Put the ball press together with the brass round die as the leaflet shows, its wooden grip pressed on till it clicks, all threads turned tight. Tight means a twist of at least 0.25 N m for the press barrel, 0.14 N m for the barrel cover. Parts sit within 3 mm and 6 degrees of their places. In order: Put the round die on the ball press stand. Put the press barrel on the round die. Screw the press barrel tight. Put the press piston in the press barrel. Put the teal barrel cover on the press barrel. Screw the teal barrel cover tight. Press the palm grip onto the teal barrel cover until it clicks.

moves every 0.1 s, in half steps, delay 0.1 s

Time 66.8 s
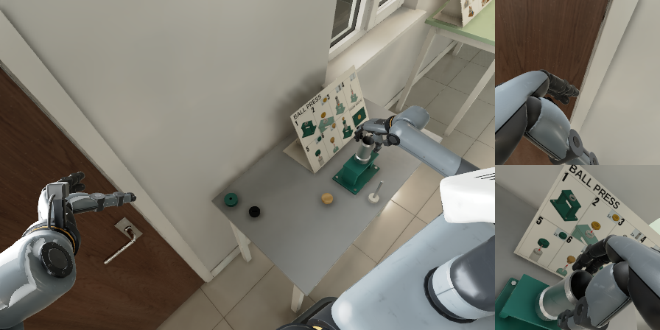C554 R588722422501600500434501576060t516508624i527585625m506585625r487541566e648676327 L421606313528565570594496466096t517513622i529394623m506393625r482393621e467594192

R502498502497392504500
R499496504497390504500
R499494504498388502500
R502496502498390502500
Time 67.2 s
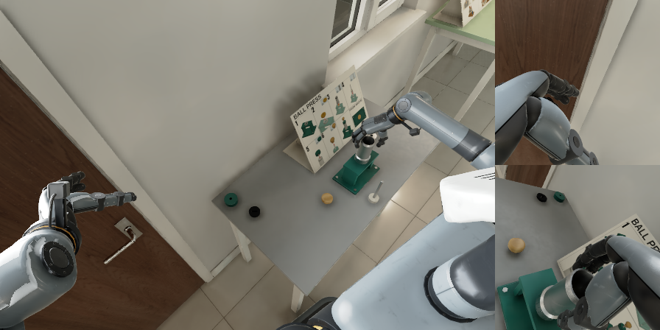C554 R588723422501600500400501505060t516508624i527585625m506585625r487541566e646667343 L421606313528565570594496466096t517513622i529394623m506393625r482393621e467594192

R502496502498390502500
R502498500498390500500
R500496500498392500500e423472564
R500496500498422500500
